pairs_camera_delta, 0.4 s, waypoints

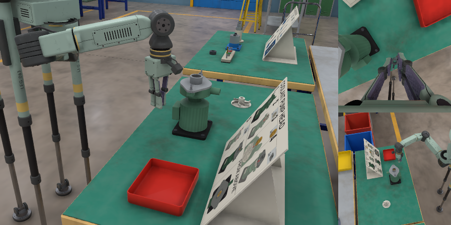R -30 -38 1040, -3 90 44, -71 29 -63, 15. Base. Camera 585, 3 -90 -44

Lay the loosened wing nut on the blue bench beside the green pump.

position x=-15 y=+94 z=+41 rotation rx=+0.2 ry=-5.3 rz=-2.4 grip=-6 | base forward=+0 left=+0 turn_left=+0.0
